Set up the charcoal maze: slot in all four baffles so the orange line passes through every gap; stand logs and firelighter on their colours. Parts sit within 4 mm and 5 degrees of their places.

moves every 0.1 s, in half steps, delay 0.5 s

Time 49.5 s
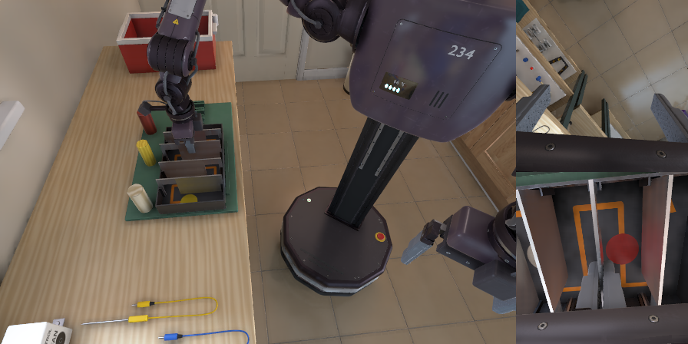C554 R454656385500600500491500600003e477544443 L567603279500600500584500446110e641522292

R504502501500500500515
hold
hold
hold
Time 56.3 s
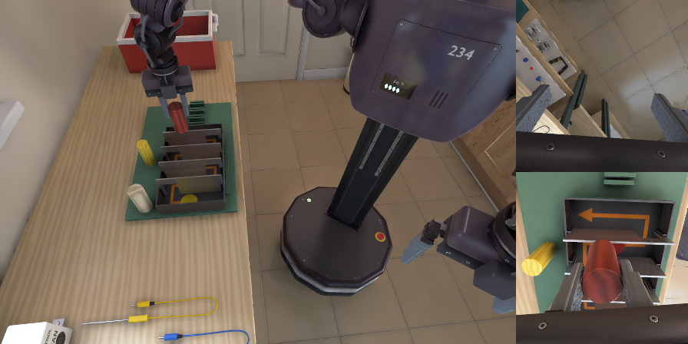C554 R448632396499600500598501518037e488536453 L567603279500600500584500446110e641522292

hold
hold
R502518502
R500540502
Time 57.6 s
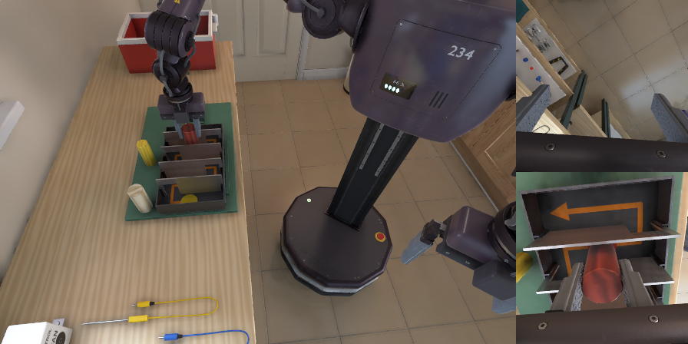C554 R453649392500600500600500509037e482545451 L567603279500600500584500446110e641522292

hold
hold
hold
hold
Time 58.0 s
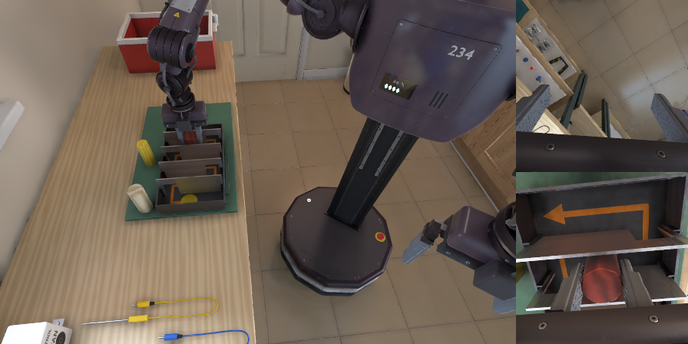C554 R453655393500600500600500509037e481548451 L567603279500600500584500446110e641522292

R502474502
R502452500
R499440492
R494440485
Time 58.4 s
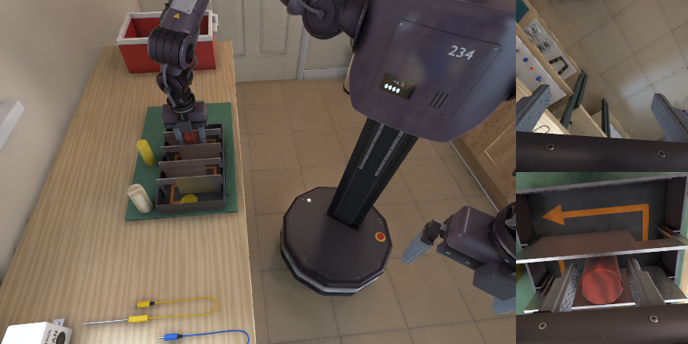C554 R453655393500600500600500509052e481548451 L567603279500600500584500446110e641522292

R483460470
R475484459
R473494456500500500500e463552469
R475496457e470524462
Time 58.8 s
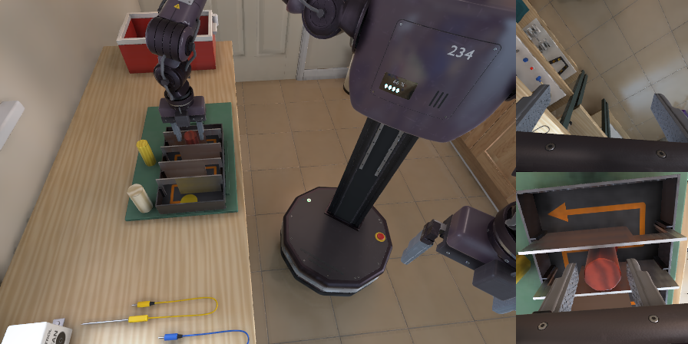C554 R452649392500600500600500509052e482546451 L567603279500600500584500446110e641522292

R478496461e479488457
R480496461e486462450
R480496461e489452439
R474498451e489454427
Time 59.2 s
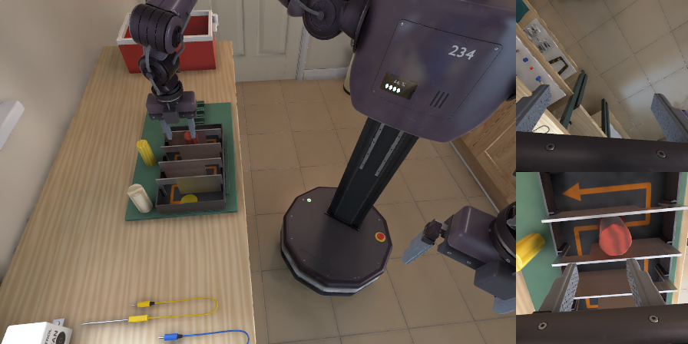C554 R448641385500600500600500509052e479549449 L567603279500600500584500446110e641522292

R462498435e488460407
R454498422
R453498416
R456500422
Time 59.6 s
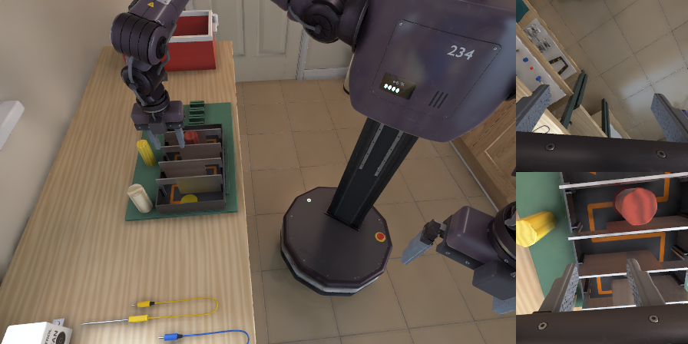C554 R442641376500600500600500509052e474549440 L567603279500600500584500446110e641522292

R464498435
R475498453
R486502474
R495504491
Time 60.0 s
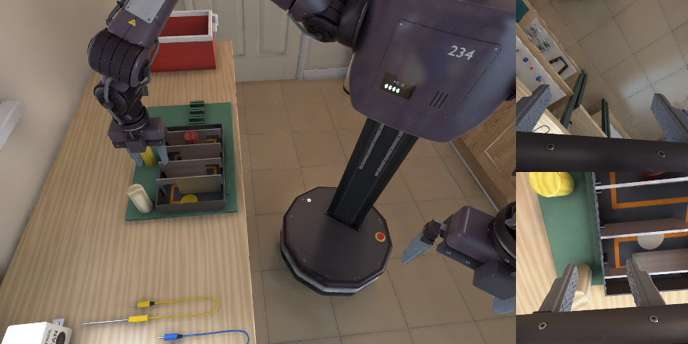C554 R433641361500600500600500509052e472540421 L567603279500600500584500446110e641522292

R500504500
hold
hold
hold
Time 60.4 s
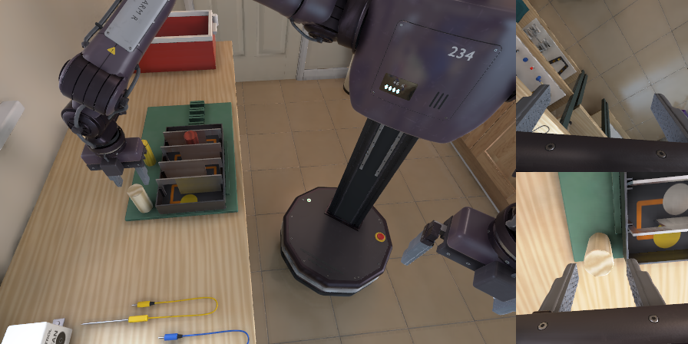C554 R425642347500600500600500509052e471541402 L567603279500600500584500446110e641522292

R502518502
R502538502
R502548502
R502548502
R504534501
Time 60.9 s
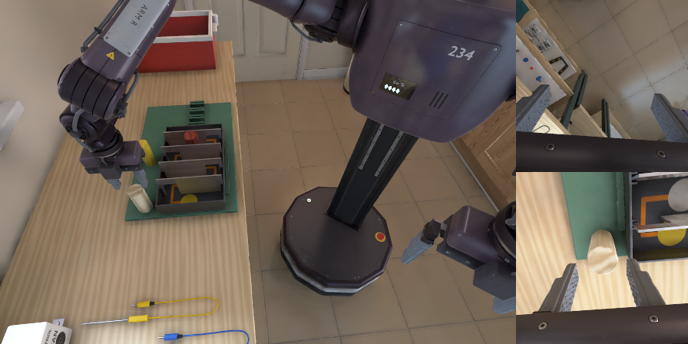C554 R424643346500600500600500509052e471542400 L567603279500600500584500446110e641522292

R504518501498500500460
R502506502498500500460
R502502502500500500460
hold
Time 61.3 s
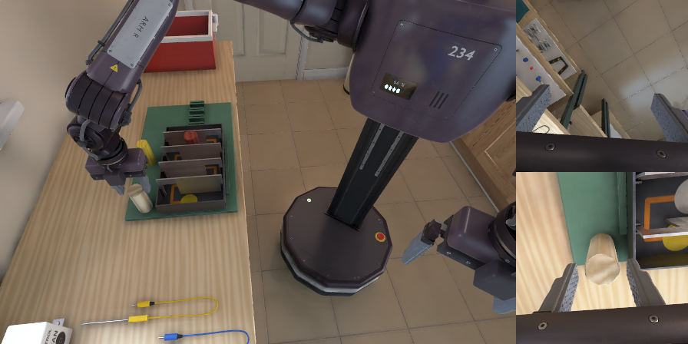C554 R424650347500600500600500509052e470545399 L567603279500600500584500446110e641522292

R504498501500500502460
R502498502500500502463
hold
hold
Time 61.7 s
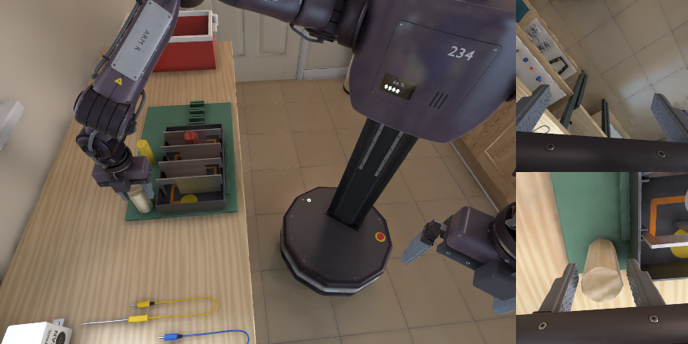C554 R424656347500600500600500509052e469548398 L567603279500600500584500446110e641522292

hold
R502476502
R504450501
R504424501
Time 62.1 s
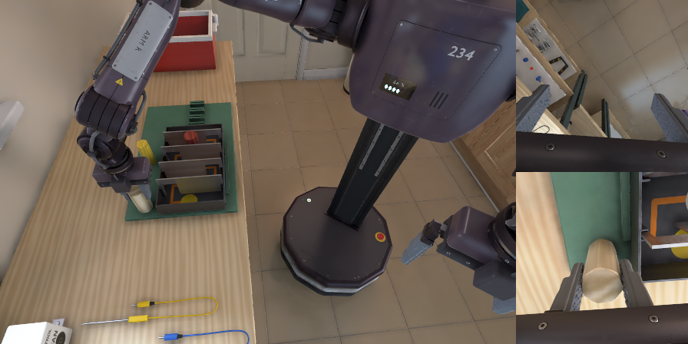C554 R424656347500600500600500509037e469548398 L567603279500600500584500446110e641522292

R509410503
R524408510
R540420524
R560444537
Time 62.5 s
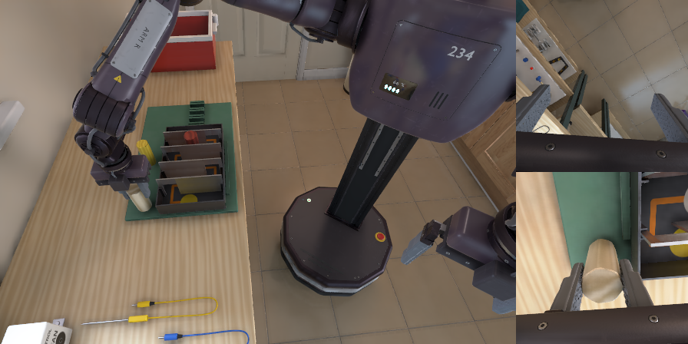C554 R424653347500600500600500509037e469547398 L567603279500600500584500446110e641522292

R576466545
R585486550
R584498548
R575508543
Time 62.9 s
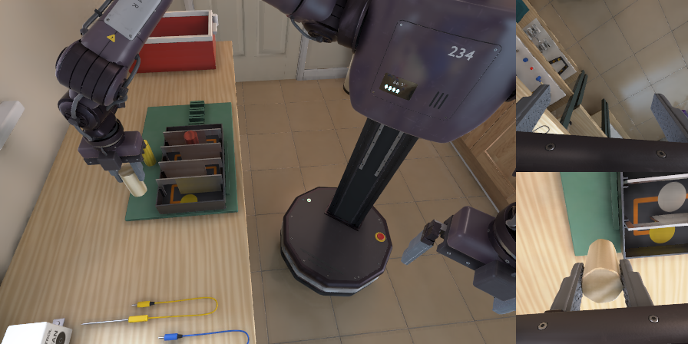C554 R427634348499600500600501509037e472538404 L567603279500600500584500446110e641522292

R562514533e504514540
R542518522e505502517
R522516511e502494502
R509510505e499496494
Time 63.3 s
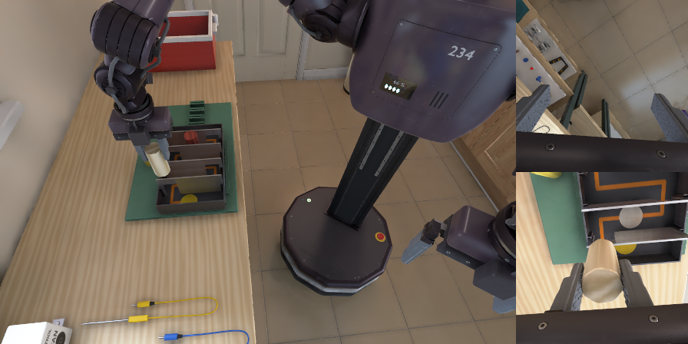C554 R444629358499600499600501509037e475535421 L567603280500600500584500446110e641522292

R505504503e499498494
hold
hold
hold
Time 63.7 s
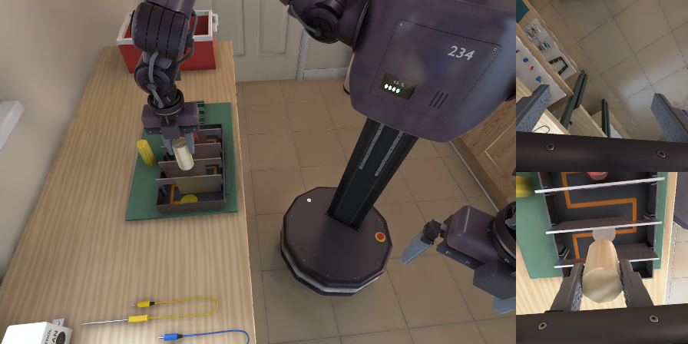C554 R455632364500600500600500509037e476538432 L567603279500600500584500446110e641522292

hold
R504518499
R504542501
R502558502
R500566502
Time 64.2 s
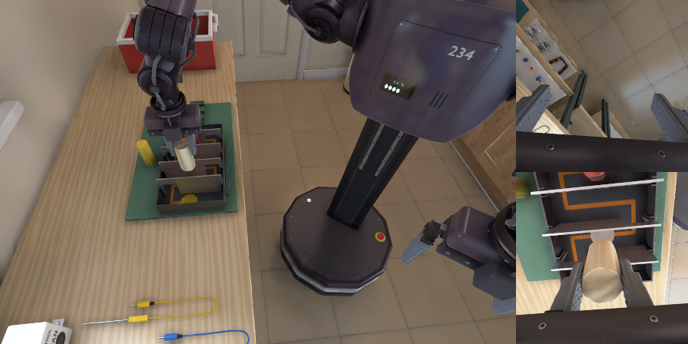C554 R455633364500600500600500509037e476537432 L567603279500600500584500446110e641522292

R502562502
R504552501
R504534501
R502518502
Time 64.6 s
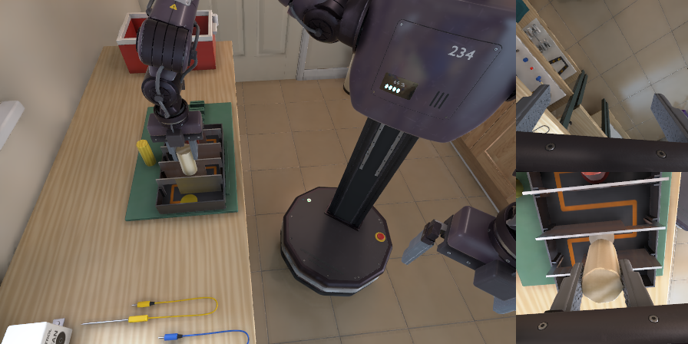C554 R455640364500600500600500509037e475539430 L567603279500600500584500446110e641522292

R502508500
R502502500500500500515
R502500502
hold
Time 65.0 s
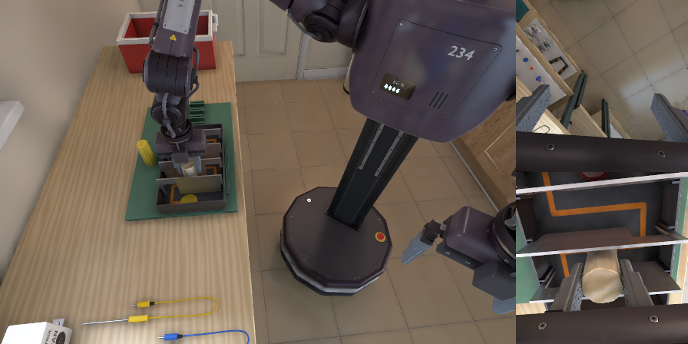C554 R455652364500600500600500509037e472543426 L567603279500600500584500446110e641522292

hold
hold
hold
hold
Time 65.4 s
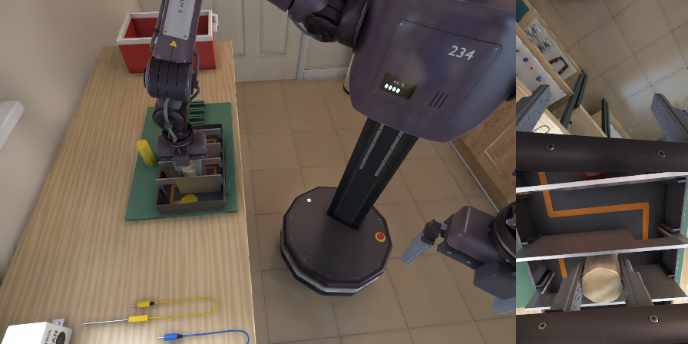C554 R455655364500600500600500509037e471544425 L567603279500600500584500446110e641522292

hold
R504474501
R502452502
R500438502
R493436507500500500494
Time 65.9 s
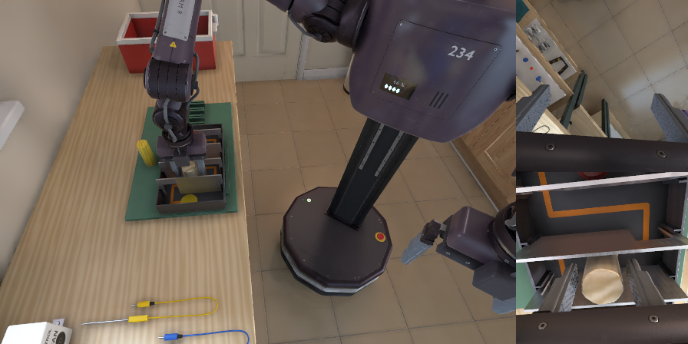C554 R455655364500600500600500509052e471544425 L567603279500600500584500446110e641522292

R469448521
R441464535
R424482546
R419492551
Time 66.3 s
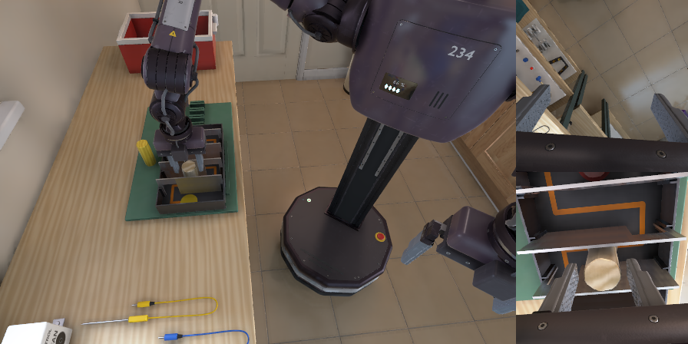C554 R455649364500600500600500509052e472543427 L567603279500600500584500446110e641522292

R419498551
R421500549
R430506543
R441510535
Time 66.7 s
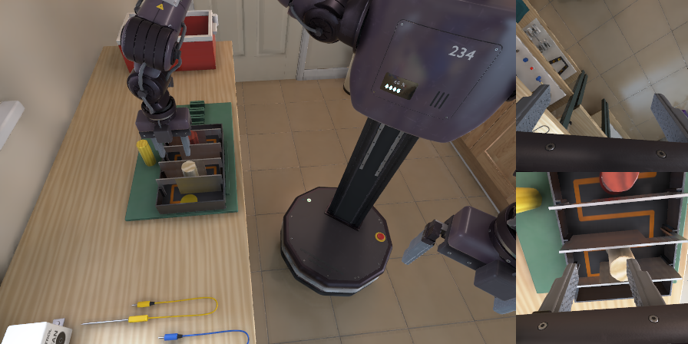C554 R446639370500600500600500509052e475541433 L567603279500600500584500446110e641522292

R464514526
R484512515
R495508507
R500504502
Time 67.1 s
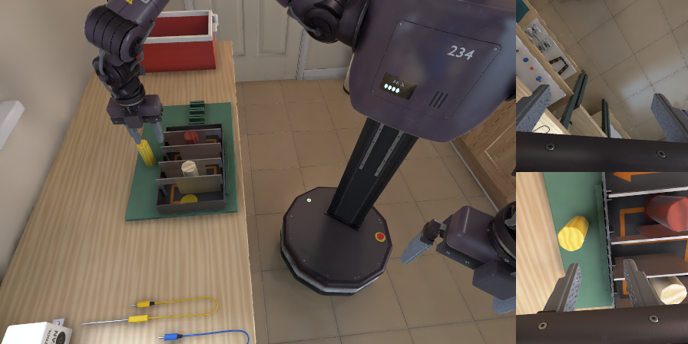C554 R427639380500600500600500509046e474541433 L567603279500600500584500446110e641522292

hold
hold
hold
R504516501
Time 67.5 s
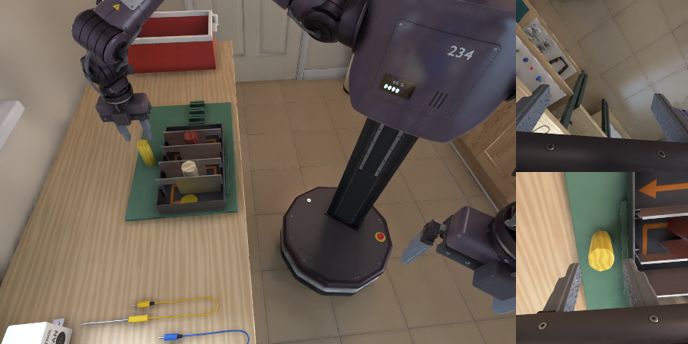C554 R420642385500600500600500509046e473543431 L567603279500600500584500446110e641522292

R504538501
R504548501
R502546500
R502532502
R504516501500500500460
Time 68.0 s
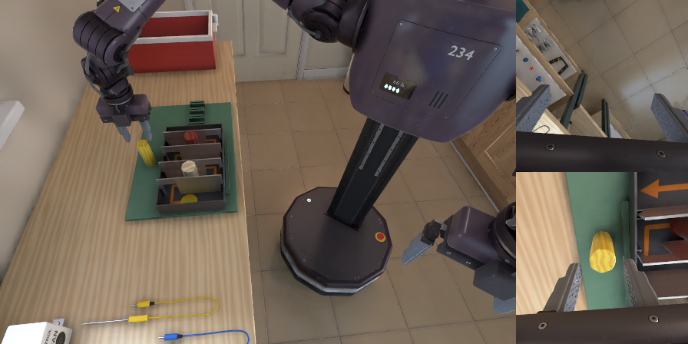C554 R419643385500600500600500509046e473543430 L567603279500600500584500446110e641522292

R504506501500502500460
R502502500500500502460
hold
R504498501500500500500
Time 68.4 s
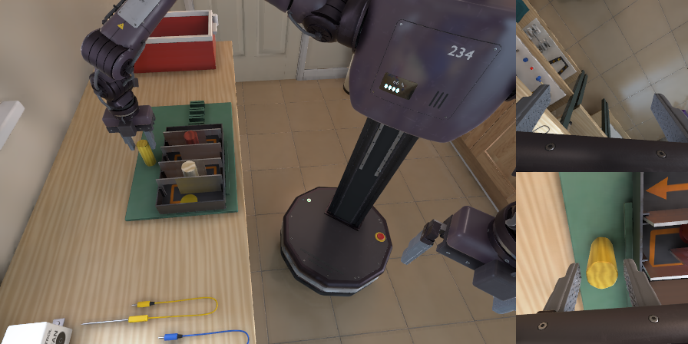C554 R419653385500600500600500509046e471547428 L567603279500600500584500446110e641522292

R504496501498500500466
hold
R502498502500500500500
hold
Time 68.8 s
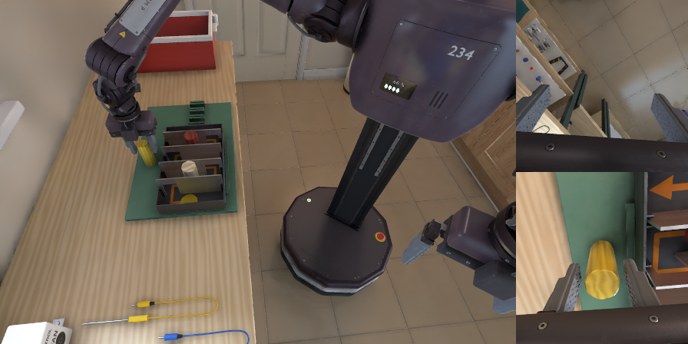C554 R420656385500600500600500508046e470548428 L567603279500600500584500446110e641522292

hold
hold
hold
R504472501
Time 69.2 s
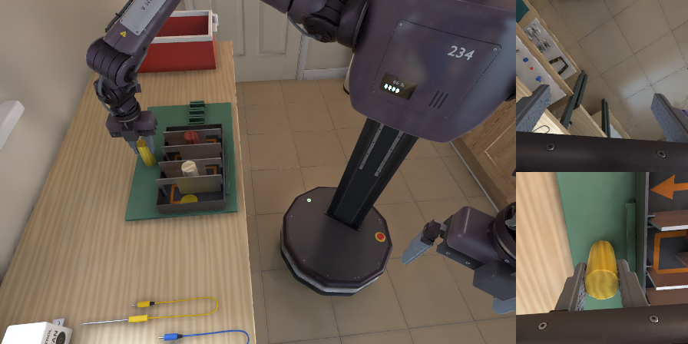C554 R420656385500600500600500509031e470548428 L567603279500600500584500446110e641522292

R508442497
R517416489
R525406480
R539410464
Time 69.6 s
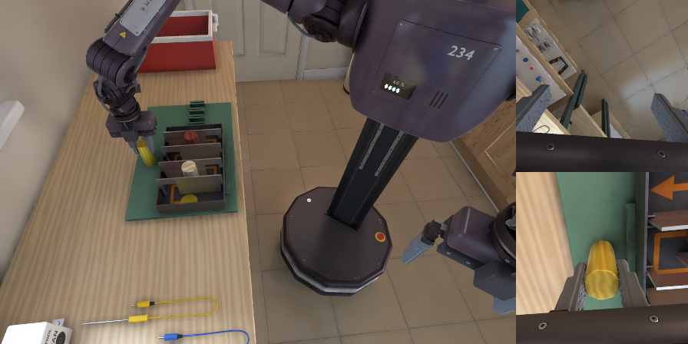C554 R419656385500600500600500509031e470548428 L567603279500600500584500446110e641522292

R555426449
R567452437e508466476
R572472430
R575488426
